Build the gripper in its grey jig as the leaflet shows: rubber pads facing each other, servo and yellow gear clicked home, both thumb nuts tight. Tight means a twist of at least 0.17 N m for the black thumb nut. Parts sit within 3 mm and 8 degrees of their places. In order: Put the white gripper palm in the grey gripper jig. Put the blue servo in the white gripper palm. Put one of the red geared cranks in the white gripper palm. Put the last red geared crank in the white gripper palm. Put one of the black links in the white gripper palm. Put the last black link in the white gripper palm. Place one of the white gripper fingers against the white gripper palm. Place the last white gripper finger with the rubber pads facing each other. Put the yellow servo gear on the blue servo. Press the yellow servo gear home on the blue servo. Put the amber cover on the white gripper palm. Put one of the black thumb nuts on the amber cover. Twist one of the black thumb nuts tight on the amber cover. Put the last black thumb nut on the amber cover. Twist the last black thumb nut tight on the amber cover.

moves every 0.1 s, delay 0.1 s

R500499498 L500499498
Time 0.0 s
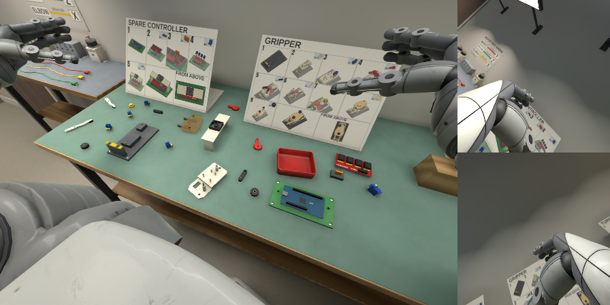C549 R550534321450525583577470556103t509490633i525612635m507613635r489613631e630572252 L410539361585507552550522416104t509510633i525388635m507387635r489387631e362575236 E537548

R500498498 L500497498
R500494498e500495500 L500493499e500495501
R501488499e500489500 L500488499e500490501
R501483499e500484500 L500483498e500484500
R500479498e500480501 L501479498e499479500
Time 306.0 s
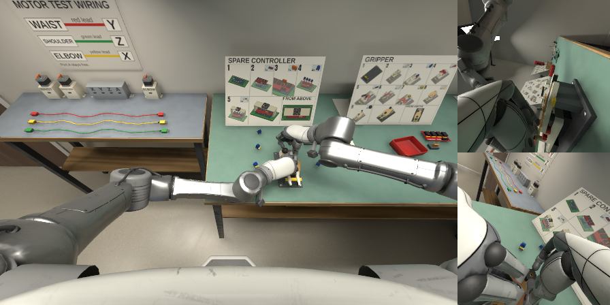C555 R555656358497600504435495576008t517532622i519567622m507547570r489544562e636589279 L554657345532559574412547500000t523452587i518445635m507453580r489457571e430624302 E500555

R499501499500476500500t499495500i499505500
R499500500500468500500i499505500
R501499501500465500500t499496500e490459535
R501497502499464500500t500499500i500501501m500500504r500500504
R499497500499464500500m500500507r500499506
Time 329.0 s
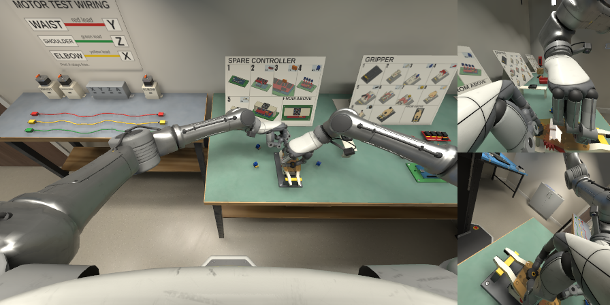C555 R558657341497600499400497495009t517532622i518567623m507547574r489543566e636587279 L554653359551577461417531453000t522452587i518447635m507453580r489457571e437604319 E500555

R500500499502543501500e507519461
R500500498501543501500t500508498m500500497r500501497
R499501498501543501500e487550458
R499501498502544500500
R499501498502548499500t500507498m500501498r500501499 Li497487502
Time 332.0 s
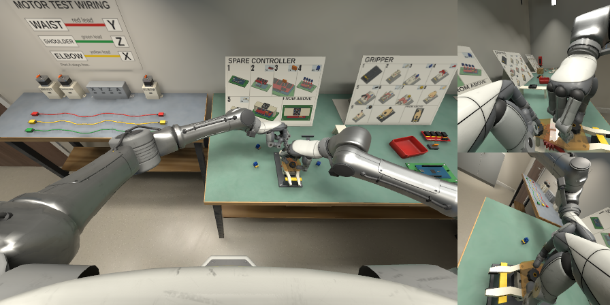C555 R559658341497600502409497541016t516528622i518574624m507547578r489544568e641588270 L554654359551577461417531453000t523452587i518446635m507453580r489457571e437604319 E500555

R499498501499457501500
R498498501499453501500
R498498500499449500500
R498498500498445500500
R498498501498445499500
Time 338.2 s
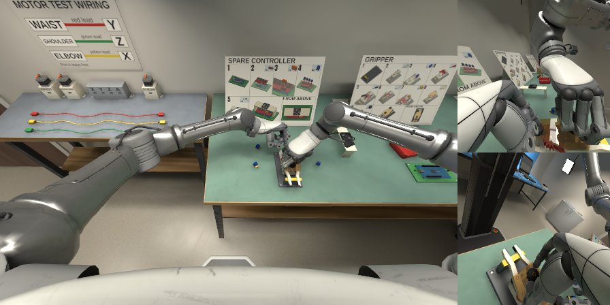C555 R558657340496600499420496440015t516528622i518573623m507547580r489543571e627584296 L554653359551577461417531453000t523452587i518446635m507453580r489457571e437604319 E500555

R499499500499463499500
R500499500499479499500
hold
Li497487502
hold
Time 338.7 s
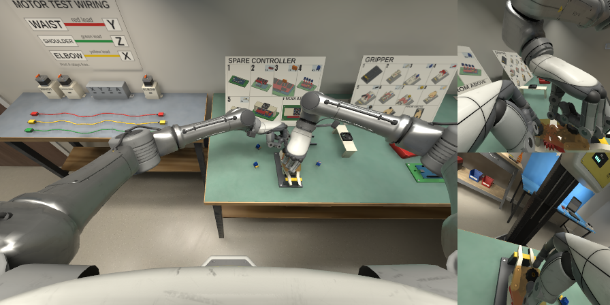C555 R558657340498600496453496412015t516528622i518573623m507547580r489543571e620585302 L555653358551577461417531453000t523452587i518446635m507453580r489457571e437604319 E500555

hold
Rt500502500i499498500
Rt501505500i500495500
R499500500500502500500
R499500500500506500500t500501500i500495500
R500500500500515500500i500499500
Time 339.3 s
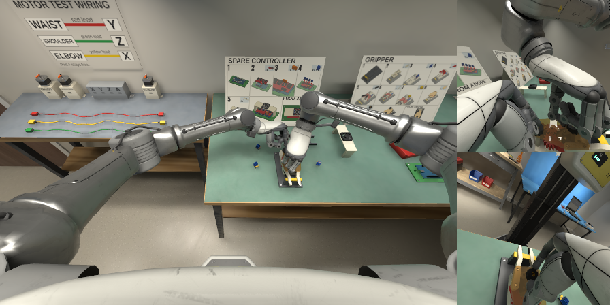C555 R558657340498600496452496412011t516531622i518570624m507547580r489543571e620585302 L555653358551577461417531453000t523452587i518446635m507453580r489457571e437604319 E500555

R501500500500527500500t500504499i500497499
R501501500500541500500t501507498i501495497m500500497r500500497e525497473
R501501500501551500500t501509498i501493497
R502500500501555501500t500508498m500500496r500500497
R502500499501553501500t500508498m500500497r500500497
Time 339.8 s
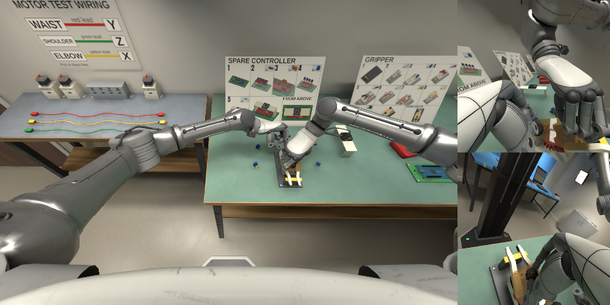C555 R558658341498600498408497461009t517532622i518568623m507547577r489543568e634583287 L554654358551577461417531453000t523452587i518446635m507453580r489457571e437604319 E500555

R501500499501548501500t500507498m500500497r500500497
R500500499501544501500t500507498m500500497r500501497
R500501499501543501500t500507498m500500497r500501497
R500501498501543501500
R499500498502543501500t500507498m500500497r500501497e496546457
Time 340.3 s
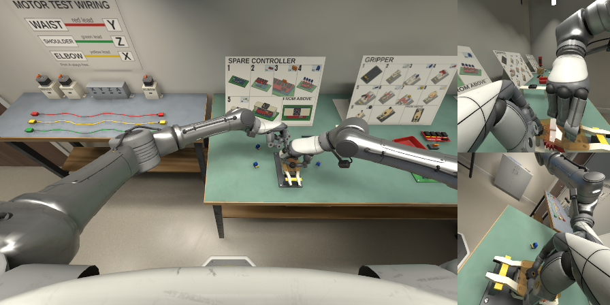C555 R559658341497600500409497542008t517533622i518568623m507547572r489544564e642586269 L554654359551577461417531453000t523452587i518446635m507453580r489457571e437604319 E500555

R499501498502544500500
R499501499502547500500
R499500499502550499500t500507498i501493497m500501498r500501499
R499500499501553499500
R499501499501556499500
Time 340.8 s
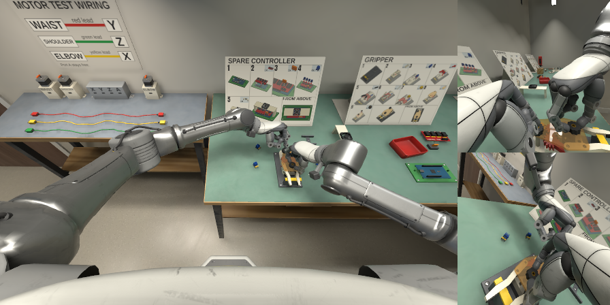C555 R559658341498600503462496592008t517533622i518568623m507547569r489545561e632612253 L554654359551577461417531453000t523452587i518446635m507453580r489457571e437604320 E500555

R499500499501557498500
R498500499500554498500
R498500499500544498500e440531517
R498500499500533498500
R499500499500519498500
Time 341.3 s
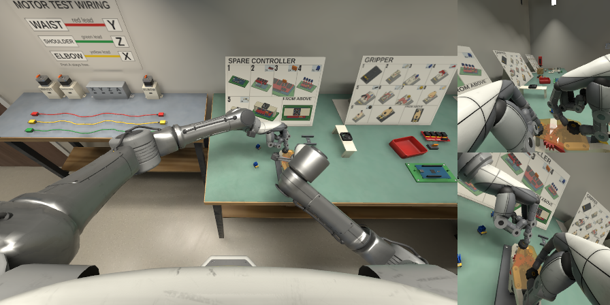C555 R560658340501600504556496583009t517533622i518568623m507548568r489546561e596640254 L555654359551577461417531453000t523452587i518446635m507453580r489457571e438605319 E500555

hold
hold
R500499500t500505499i501494498m500501499
R500498500499497500500t500502500i500498500m500501500
R500499501499486500500t500499500i500501500m500499500
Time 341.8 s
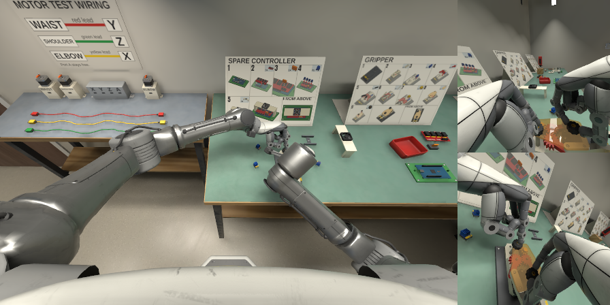C555 R559657340503600504565495576009t517533622i518569623m507548568r489546561e594640255 L555654359551577461417531453000t523452587i518446635m507453580r489457571e438604319 E500555

R500499501500473500500m500499501e537484492
R501499500500460500500t500499499i500501499
R501500500500450500500t500499500e566460489 Li497488502
R501500500500445501500t500498500i500502500
R501500500500444502500
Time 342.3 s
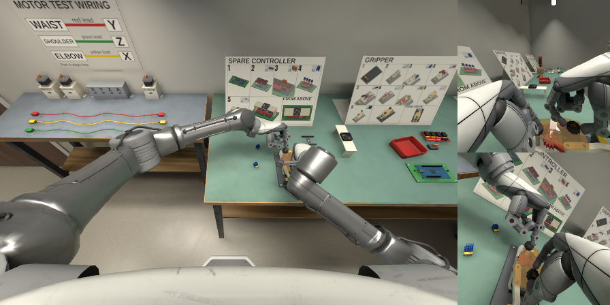C555 R559657341502600504516496599012t516531622i518570623m507548569r489546561e613630252 L555654359551577461417531453000t523452587i518446635m507453580r489457571e438605319 E500555

R501499500500447502500
R500499500500450502500 Li497488502
R500498501499453502500m500499505r500498505
R501498501499455502500t500499500i500501500m500500506r500499506
R502498501499457502500m500500507r500499506
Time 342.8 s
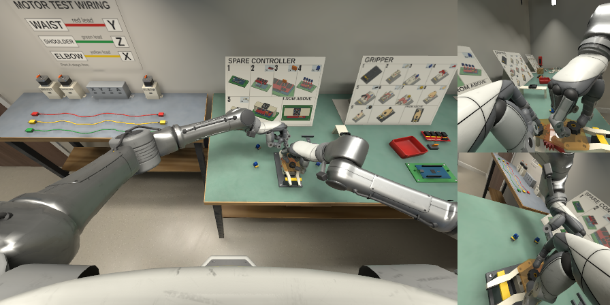C555 R558658341499600503429497571014t516529622i518572623m507547570r489545562e639598261 L554654359551577461417531453000t523452587i518446635m507453580r489457571e437605320 E500555

R502499502499458501500m499500506r500499505
R501498502499458501500m499500505r500499504e491474541
R499498501498456501500r500499503
R497498499498451501500m500500502r500500502
R497498500498447500500
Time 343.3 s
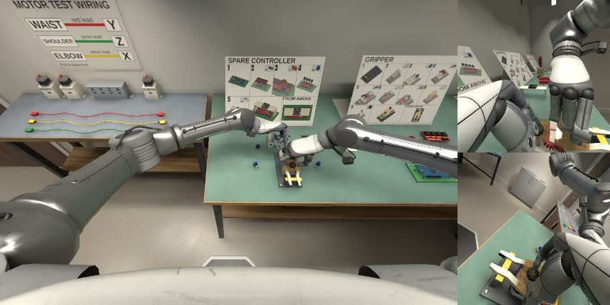C555 R559658341497600501400497493015t516528622i518573623m506547579r489543570e637579284 L554653359551577461417531453000t523452587i518446635m507453580r489457571e437604319 E500555

R497498500498444500500
R498498500498444500500
R498499500499452499500
R499499500499463499500e472501529
R499499499499479498500
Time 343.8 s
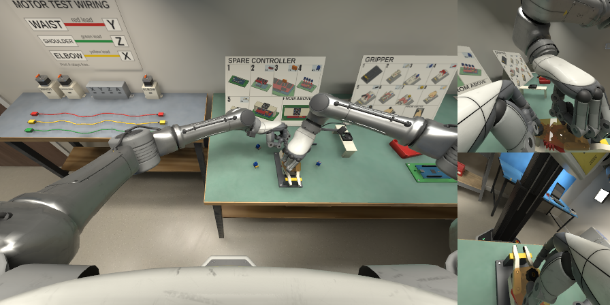C555 R558657340497600498445496417015t516528622i518573623m507547580r489544571e622582302 L555653358551577461417531453000t523452587i518446635m507453580r489457571e437604319 E500555

hold
hold
hold
hold
hold
R500500500t501503500i500497500
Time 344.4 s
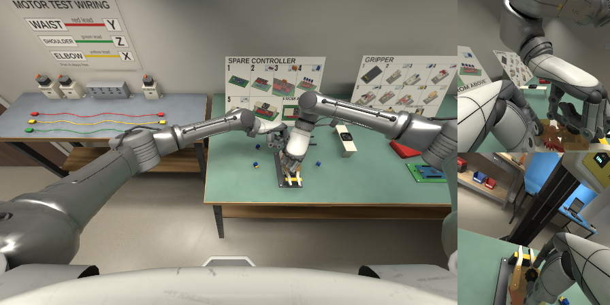C555 R558657340499600496455496411015t516528622i518573623m507547580r489544571e620582304 L555654358551577461417531453000t523452587i518446635m507453580r489457571e437604319 E500555

Rt501504500i500496500
R500500500500502500500t501504500i500496500
R500500500500505500500t500499500i500496500
R500500500500515500500i501496500
R500501500500527501500t500501500i500499500
R501501500500542501500t500504500i500498499m500500499r500500499e526497473
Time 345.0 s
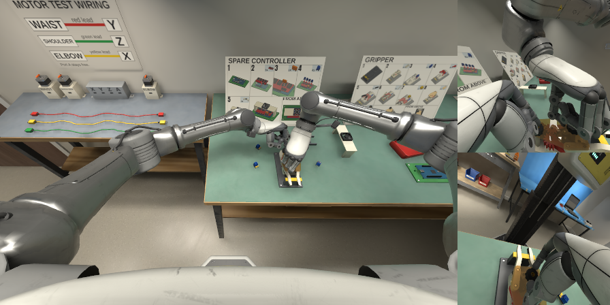C555 R558657340498600497443496418011t516530622i518569624m507547580r489544571e624582300 L555654358551577461417531453000t523452587i518446635m507453580r489457571e438604319 E500555

R502500500501553500500t500507499i500495498m500500497r500500497
R502500500501555500500t501508498i501493497m500500496
R502500499501553501500t500507498r500500497
R501500499501549501500t500508498i501492497m500500497r500500497
R501500499501545501500t500507498m500500497r500500497
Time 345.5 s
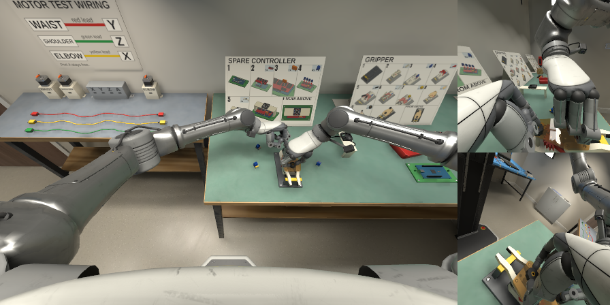C555 R559658341498600499401498486009t517532622i518568623m507547576r489544568e636579285 L554654359551577461417531453000t523452587i518446635m507453580r489457571e437604319 E500555

R501500498501543501500t500507498m500500497r500501497
R500500497502543501500t500507498m500500497r500501497
R498500497502544501500e499548455
R498500498502545501500t500507498m500500497r500501497
R499500498502547501500t500507498m500500497
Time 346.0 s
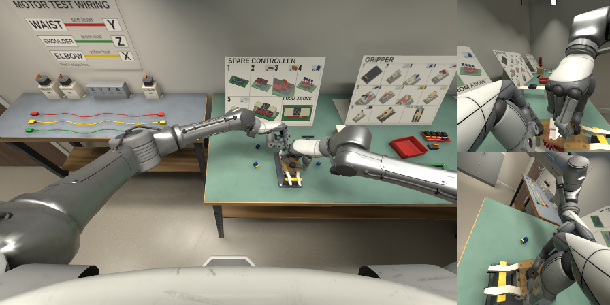C555 R559658341498600501421497561009t517532622i518568623m507547572r489545563e642588266 L554654359551577461417531453000t523452587i518446635m507453580r489457571e437604319 E500555

R499500498502550500500t500507498m500501497r500501498
R499500499501554499500t500507498r500501498
R499500499501557499500t500507498m500502499
R498500499501557498500t500507498
R498500499501554498500t500507498 Li497487502
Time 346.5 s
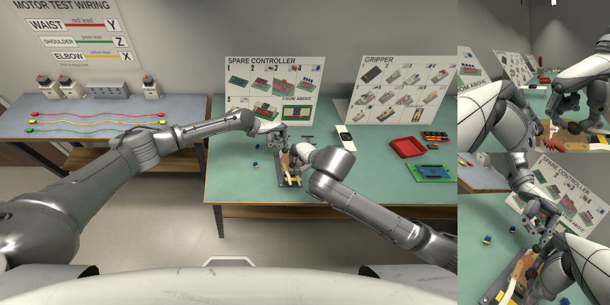C555 R559658341499600504510496599009t517532622i518568623m507548568r489546560e615629252 L554654359551577461417531453000t523452587i518446635m507453580r489457571e437604320 E500555

R498500499500545498500t500507498e440534516
R498500499500533498500t500508498
R498500500500519498500t500508498
Rt500508498
R499500500t499507498
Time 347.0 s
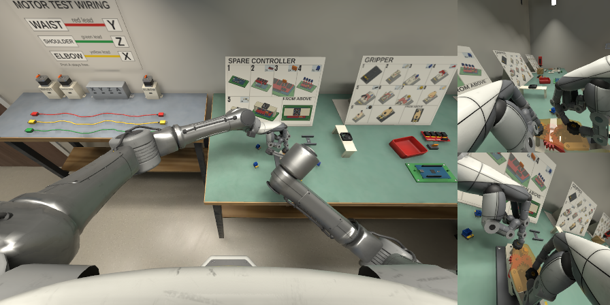C555 R560658340502600504564495577010t517532622i518568623m507549568r489546560e597639256 L555654359551577461417531453000t523452587i518446635m507453580r489457571e438605319 E500555

Rt499507498
Rt500506499i501494498
R499499500t500502499i500498499
R499498500499497500500t500499500i500501500
R499499501499486500500
R500499501500473500500t500499500e536483493
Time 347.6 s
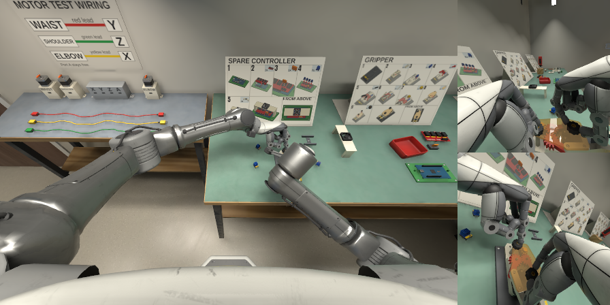C555 R559657340503600503564495577011t517532622i518570624m507549568r489546560e596639257 L555654359551577461417531453000t523452587i518446635m507453580r489457571e438605319 E500555

R501499500500460500500t500499500i500500499
R501500500500450501500t500497500i500503500
R501500500500445501500e568445493
R501499500500444501500
R500499500500446502500m500499504r500498504 Li497488502
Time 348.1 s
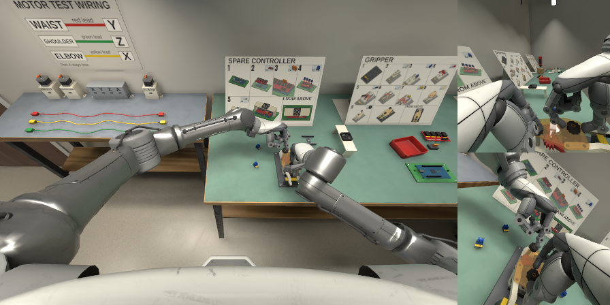C555 R559658341502600504486496599016t516528622i518572624m507549568r489546560e629615254 L554654359551577461417531453000t523452587i518446635m507453580r489457571e437605320 E500555

R500499500499450502500m500498508r500499506
R500499501499453502500m500498508r500499506
R501498501499455502500m500499507r500499506
R502498501499456502500m500500505r500499505
R502498502499457502500r500499504e498453544
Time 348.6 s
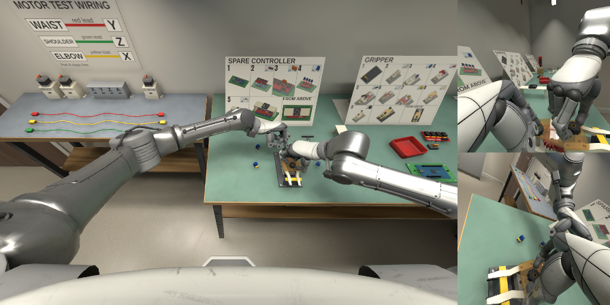C555 R558658341499600503419497558015t516528622i518573624m507547577r489545567e642588267 L554654359551577461417531453000t523452587i518446635m507453580r489457571e437605319 E500555

R501498502499458501500
R498498500499456501500r500500501
R497498499498451500500r500500501
R497498500498447500500
R497498500498444500500
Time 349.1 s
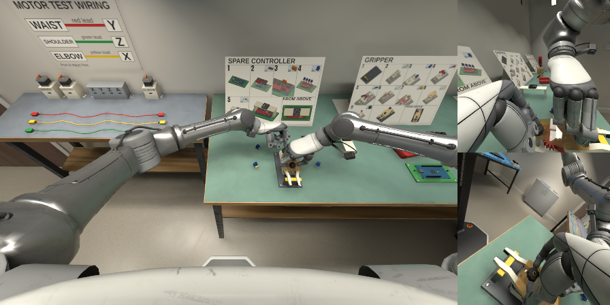C555 R559658341497600500404497473016t516528622i518573624m507547580r489544571e634578290 L554654359551577461417531453000t523452587i518446635m507453580r489457571e437605319 E500555

R498498500498443500500
R498499500498451499500
R499499500499463499500e472501529
R499499500499479499500
hold
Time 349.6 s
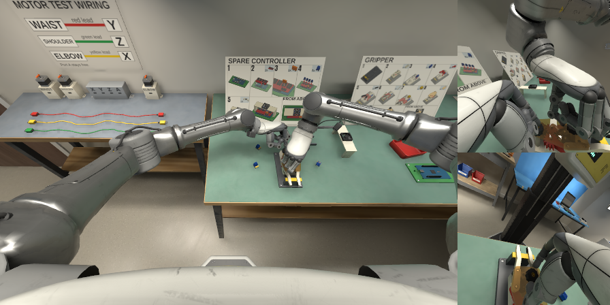C555 R558657340497600497451496413016t516528622i518573624m507547580r489544571e622580304 L555654358551577461417531453000t523452587i518446635m507453580r489457571e438605319 E500555

R500500499 L500506500
R501500499500500499500
R500500500
Rt500501500i500498500
Rt501505500i500495500
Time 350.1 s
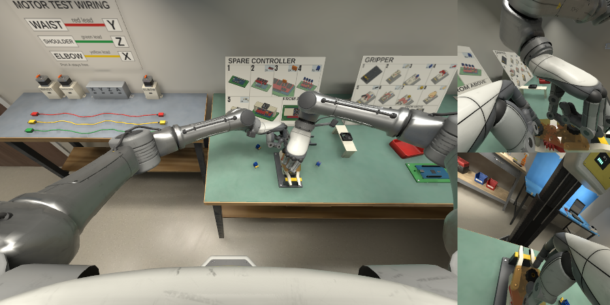C555 R558657340498600496457496410016t516528622i518573624m507547580r489544571e620580305 L554654359551577461417531453000t523452587i518446635m507453580r489457571e437605319 E500555

Ri500495500
R500501500500502500500t501505500i501495500
R500501500500505500500t499500500i500499500
R500500499500515500500t500503499i500497498r500500499
R501500500500528500500t500506498i500494497m500500497r500500497
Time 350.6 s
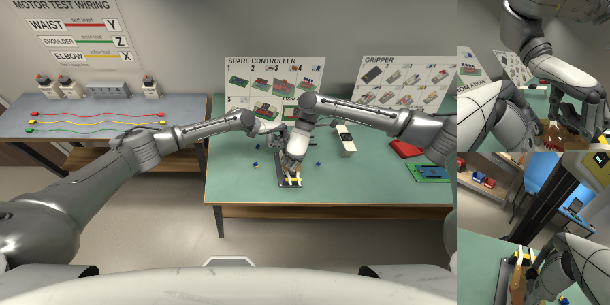C555 R558657340498600496454496411010t517532622i518569624m507547580r489544571e620580305 L555654359551577461417531453000t523452587i518446635m507453580r489457571e437605319 E500555

R501501500500542500500t500508498i501492497
R502501500501552500500t500508498m500500496r500500497e533494464
R502500499501555501500t500507498m500500497r500500497
R502500499501554501500t500507498m500500497r500500497
R502501499501550501500t500507498m500500497r500500497
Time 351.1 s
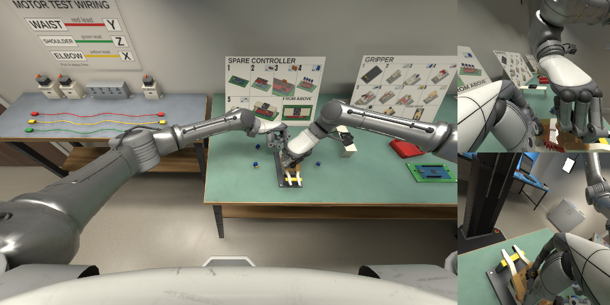C555 R559657341498600499403497476009t517532622i518568623m507547575r489544567e636576286 L554653359551577461417531453000t523452587i518446635m507453580r489457571e437604319 E500555

R501501499501545501500t500507498m500500497r500501497
R501501499501543501500
R500500498501543501500t500506499m500500497r500501497
R499500498502544501500e501549455
R499501498502545501500t500506499m500500497r500501498
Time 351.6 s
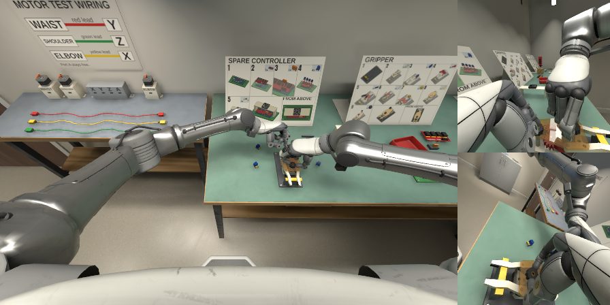C555 R559657341498600500412498547008t517533621i518568623m507547571r489545563e643579273 L555654359551577461417531453000t523452587i518446635m507453580r489457571e437604319 E500555

R500501498502548500500
R500501498502550500500t500507498m500501498r500501499
R499501499502554499500
R499501499501557499500
R499500499501557499500
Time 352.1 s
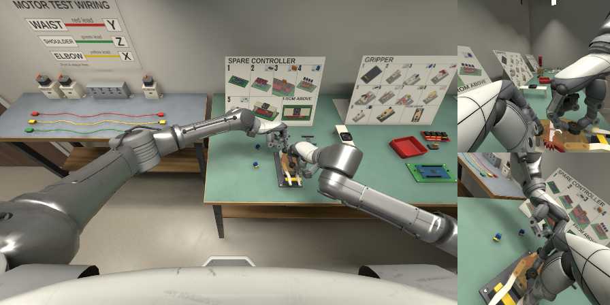C555 R559658341498600503479496598009t517533622i518568624m507548568r489546561e631613255 L554654359551577461417531453000t523452587i518446635m507453580r489457571e437604319 E500555

R499501499501554498500e433551512
R498501499500545498500
R498500499500534498500
R499500499499519498500
hold
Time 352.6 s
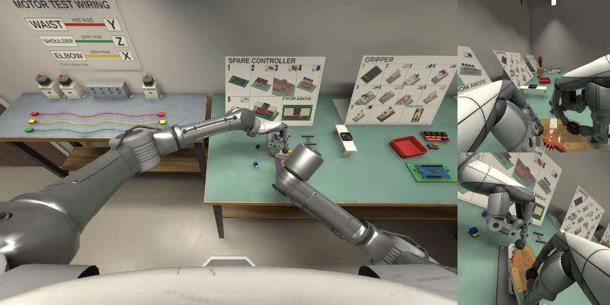C555 R559657340502600504563496578009t517533622i518568624m507548568r489546561e599637258 L555653359551577461417531453000t523452587i518446635m507453580r489457571e438604319 E500555

hold
Rt500505499i501494498m500501500
R500499500500498500500t500502500i500498500m500501500
R500499500500487500500t500499500i500501500m500499500e518490497
R500499500500475500500m500499500
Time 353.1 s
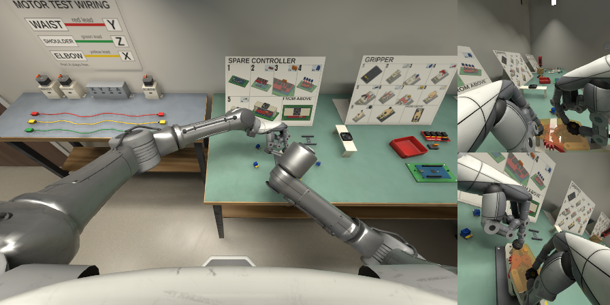C555 R559657340503600503562496578010t517532622i518569624m507549568r489546561e602636258 L555654359551577461417531453000t523452587i518446635m507453580r489457571e438604319 E500555

R501500500500462500500
R501500501500453501500t500499500i500501500e560460489 Li498489502
R501499501500449501500t500497500i500502500
R501499500500447501500t500497500
R500499500500449502500e550435508
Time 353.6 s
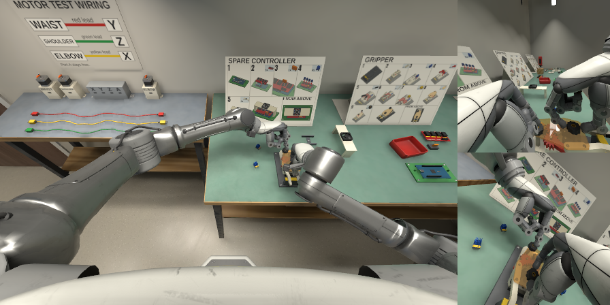C555 R559657341502600504500496600013t516530622i518571624m507548568r489546561e623621255 L554654359551577461417531453000t523452587i518446635m507453580r489457571e437604320 E500555

R500498500500452502500i500502499m500500504r500499503
R500498501499455502500m500499506r500498506 Li497488502
R500498501499457502500m500501508r500497507
R500498502499459502500m500500507r500499506
R501498502499460502500m500500506r500500505
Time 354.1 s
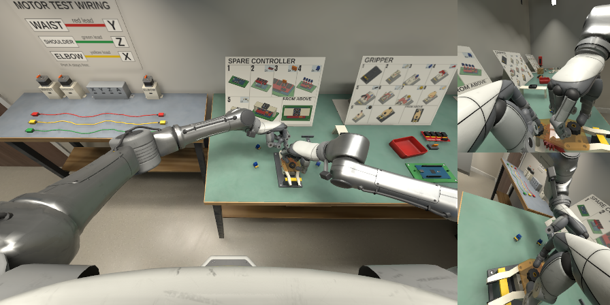C555 R559658340499600503420497560016t516528622i518574623m507548575r489543567e642583270 L554654359551577461417531453000t523452587i518446635m507453580r489457571e437605319 E500555

R501498502499461501500e494460541
R500497502499460501500m500500502
R498498500499457501500
R497497500498454501500
R497498500498450500500
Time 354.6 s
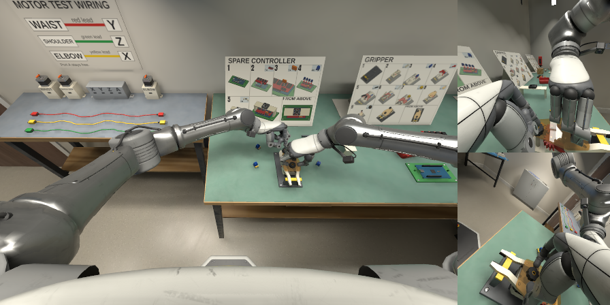C555 R559658341497600501400497498016t516528622i518574623m507547580r489544571e639572284 L554654359551577461417531453000t523452587i518446635m507453580r489457571e437604319 E500555

R497498500499447500500
R497498500499445499500
R498498500498446499500e461505541
R498499500498455499500
R498499500499466499500
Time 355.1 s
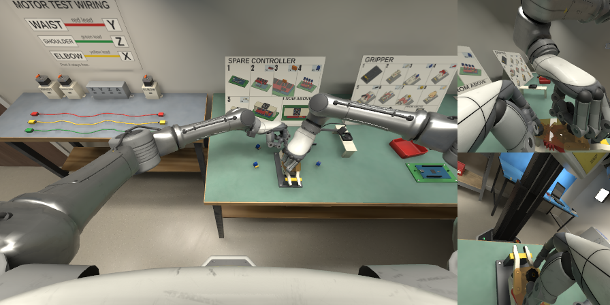C555 R559657340497600497449496414016t516528622i518574623m507547580r489544571e621577305 L555654359551577461417531453000t523452587i518446635m507453580r489457571e437604319 E500555

R499499500500480498500
hold
hold
hold
R500500500t500501500i500499500
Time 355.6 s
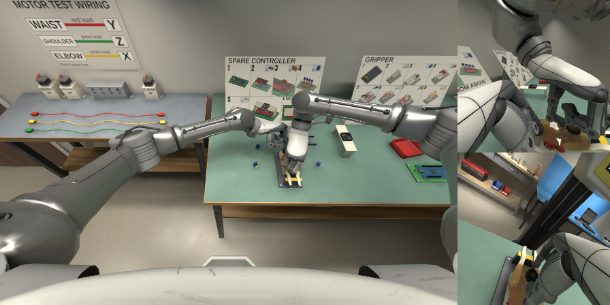C555 R558657340499600496471496404016t516528622i518574623m507547580r489544571e617578309 L555654359551577461417531453000t523452587i518446635m507453580r489457571e437604319 E500555

R500500500500501500500t501504501i500496501
R500500500500502500500
R500500500500505500500t501504500i500495500
R500500500500514500500t500501500i500494500
R500501500500526500500t500502499i500498499
R501501500500539500500t501505499i501496498m500500499r500500499e524497478
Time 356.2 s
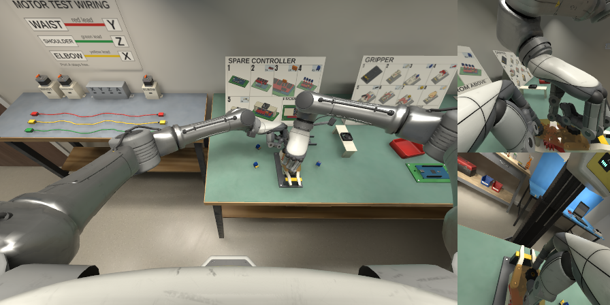C555 R559657340499600496457496410011t516531623i518569624m507547580r489544571e619578307 L555654358551577461417531453000t523452587i518446635m507453580r489457571e438604319 E500555

R501500500500549501500t501508498i501494497m500500496r500500497 Li497488502
R501500500501554501500t501509498i501493497
R501500499501554501500t501508498m500500497r500500497e533490461
R501500499501550501500t500508498i501492497m500500497r500500497
R501500500501546501500t500508498m500500497r500500497
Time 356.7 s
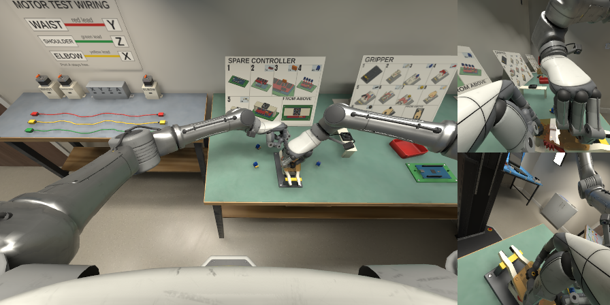C555 R559658341498600499403497476008t517533622i518569623m507547576r489544567e633575292 L554654359551577461417531453000t523452587i518446635m507453580r489457571e437604319 E500555

R501500499501543501500t500508498m500500497r500501497
R501500499501541501500t500508498m500500497r500501497
R500500498501540501500 Li497488502
R499500498502540501500t500507498m500500497r500501497e506544457
R498500498502541501500
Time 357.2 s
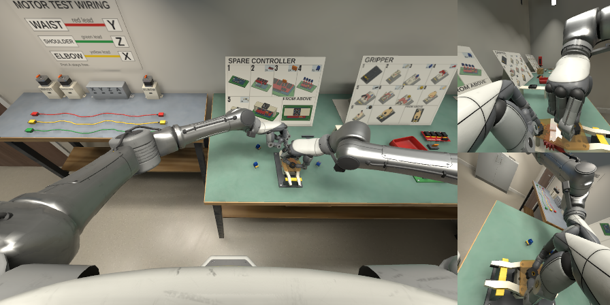C555 R559658341498600500413498549008t517533622i518569623m507547571r489545563e642575276 L555654359551577461417531453000t523452587i518446635m507453580r489457571e437605319 E500555

R499500499502543501500t500508497m500501497r500501498
R499500499502546500500t500508498r500501499
R499500499502549499500
R499500499502552499500
R499500500501553499500
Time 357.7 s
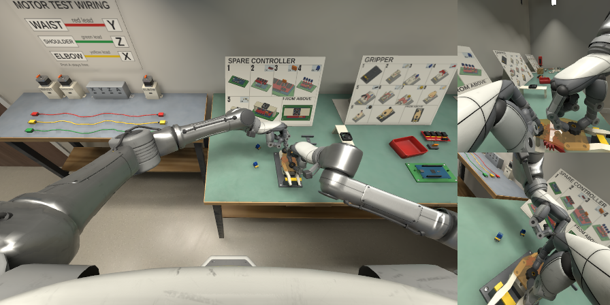C555 R559658341499600503476496597009t517533622i518569623m507548568r489546560e635606257 L554654359551577461417531453000t523452587i518446635m507453580r489457571e437604319 E500555

R499500500501553499500e441556507
R498500499500550498500
R498500499500542498500
R498500500500532498500
R499500500500518498500
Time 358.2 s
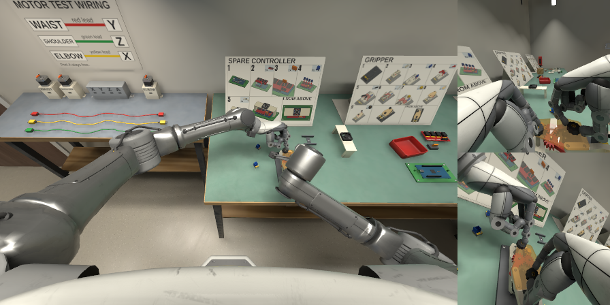C555 R559658340501600504557496582009t517533622i518568623m507548568r489547560e608632258 L555654359551577461417531453000t523452587i518446635m507453580r489457571e438604319 E500555

hold
hold
R500499500t500506498i501495498 Li497489502
R500498500500497500500t500502499i500498499
R500498500500487500500t500499500i500501500e519490498
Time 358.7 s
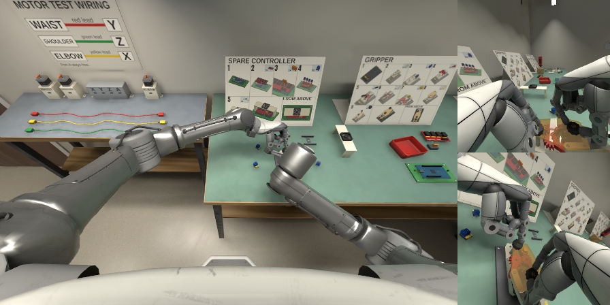C555 R559658340503600504564495576009t517533622i518569623m507548568r489547560e601635260 L555654359551577461417531453000t523452587i518446635m507453580r489457571e438604319 E500555

R500499501500474500500
R501500501500461500500t500499500
R501500500500452500500i500501500e559456489
R502499500500447501500t500498500i500503500
R501499500499446502500t500497500
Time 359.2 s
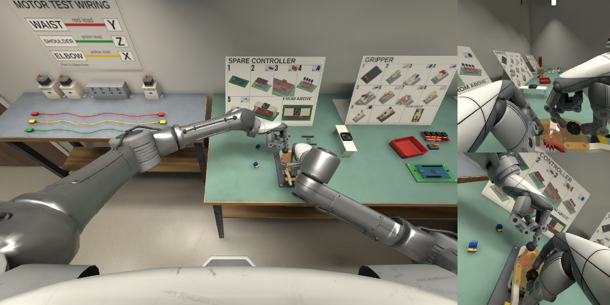C555 R559657341502600505508495600012t516530623i518570624m507548568r489547560e620623257 L555654359551577461418531453000t523452587i518446635m507453580r489457571e438604320 E500555

R500499500499448502500
R500499500500451502500m500499502r500499502
R500499500500454502500m500499506r500499505 Li497489502
R501499501499456502500m500498508r500499506
R501498501499459502500m500499508r500499506
